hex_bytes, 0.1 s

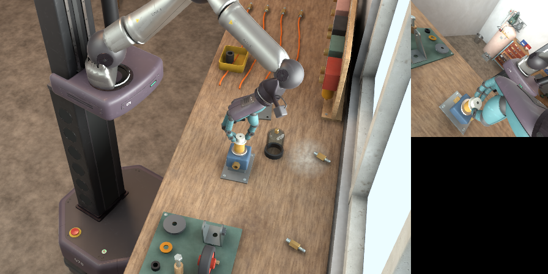R 105 1052 1051, 0 100 0, -100 0 0, 23, tips 15 27 124, 24 66 125, 6 65 125, -10 43 56, -22 42 51. Base. Camera 1179, 1 71 70, 100 -1 0

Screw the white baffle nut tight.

80080080081A808582A808008008007FF7EA7FF8008008008007F380D7F380D80D800800800
